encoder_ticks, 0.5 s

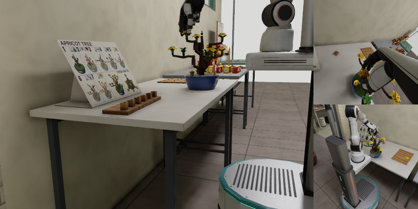R joints -30 -7 126 -63 72 88, 489 97 1048, 5 4 -100, 57 -82 0, 43, tips 20 33 176, 34 96 178, 8 98 178, -15 61 80, -31 59 73. Torso joints 526. Base. Camera 70 1471 945, 39 -90 -19, -92 -39 -2
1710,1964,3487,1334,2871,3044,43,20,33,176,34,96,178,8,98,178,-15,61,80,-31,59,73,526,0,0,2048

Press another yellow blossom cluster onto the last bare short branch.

1710,1959,3484,1336,2880,3034,29,23,61,169,32,84,175,8,86,174,-15,61,80,-30,58,73,526,0,0,2048
